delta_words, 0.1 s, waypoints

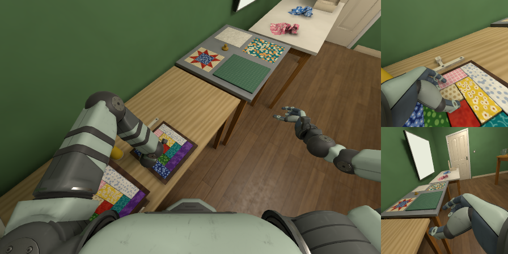R 378 494 378, -57 46 68, 77 0 64, 33, tips 13 7 105, 13 70 106, 5 36 62, -8 34 55. L -181 710 345, 34 84 43, 79 0 -61, 34, tips 13 -7 105, 13 -71 105, 6 -37 61, -8 -34 54. Base. Head 0 58. Camera 749, 0 85 53, 100 0 0

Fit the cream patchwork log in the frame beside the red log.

R right 0 tipaway 0 close 1t502500500i500499500m500500500r500500499 L left 7 up 47 away 5 tipleft 1 open 18t500512500i500487500m500500501r500500500 B500500500 E500499
